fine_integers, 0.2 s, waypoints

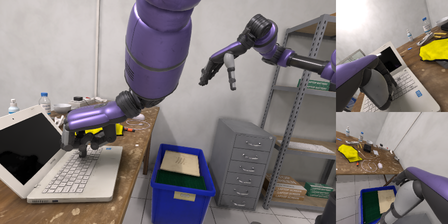R 658 66 333, 0 0 -100, 100 0 0, 168, tips 26 -18 216, 37 182 218, 7 183 219, -22 184 213, -49 181 180. L 745 753 38, 20 12 -97, -55 -81 -22, 0, tips 37 -77 141, 31 -81 217, 10 -77 130, -17 -70 116, -39 -68 104. Camera 172 932 350, 68 -70 -22, -69 -71 13
65846,6633,33279,22201,22214,12,16800,2616,-1849,21619,3688,18234,21832,693,18310,21929,-2194,18380,21281,-4909,18073,18003,74549,75273,3830,-28177,8790,-2358,0,3659,-7656,14057,3053,-8110,21698,1049,-7650,13026,-1748,-7002,11562,-3878,-6799,10443

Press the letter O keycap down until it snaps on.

65942,6800,33277,22201,22212,-2,16800,2613,-1849,21619,3689,18233,21832,691,18310,21930,-2195,18379,21282,-4910,18071,18004,74432,75414,3370,-28286,8822,-2244,0,3666,-7676,14107,2853,-8910,21999,1051,-7652,13019,-1747,-7003,11552,-3844,-6774,10516
